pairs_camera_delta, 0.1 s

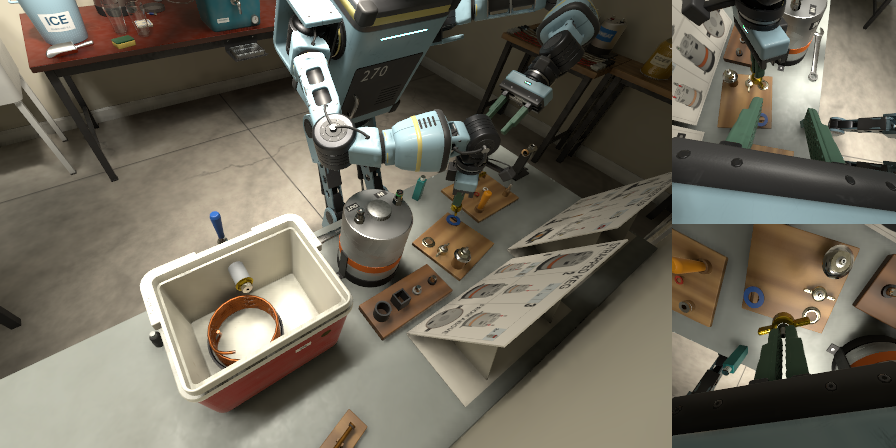R 323 -66 874, 8 59 81, -30 79 -54, 6. L 410 -256 841, -62 74 26, -56 -65 52, 48. Base. Camera 1542, 6 -65 -76

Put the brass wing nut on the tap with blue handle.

R: position x=-9 y=-12 z=-10 rotation rx=-0.7 ry=-10.1 rz=-15.8 grip=-6 | L: position x=+0 y=+0 z=+0
